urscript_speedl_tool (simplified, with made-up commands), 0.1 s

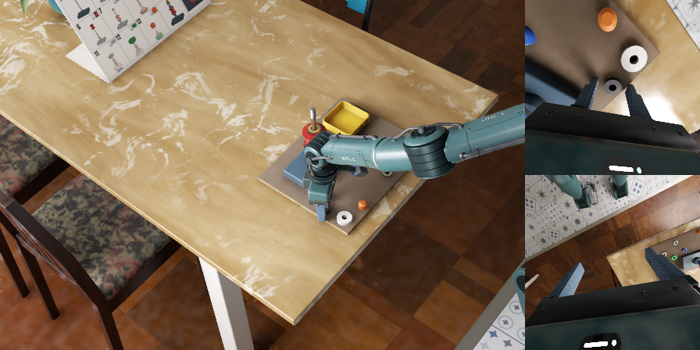R 507 1209 1313, 0 100 0, -79 0 -61, 110. L 2 1552 1143, 0 100 0, -26 0 -96, 50. Camera 1573, -7 78 63, 100 9 0

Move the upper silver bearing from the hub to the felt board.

right: speedl(in_tool([0.000, 0.000, 0.000, 0.00, 0.00, 0.00]), a=5)
right: rq_move(0)
left: speedl(in_tool([0.007, -0.014, -0.115, 0.00, 0.00, 0.00]), a=5)
left: rq_move(139)
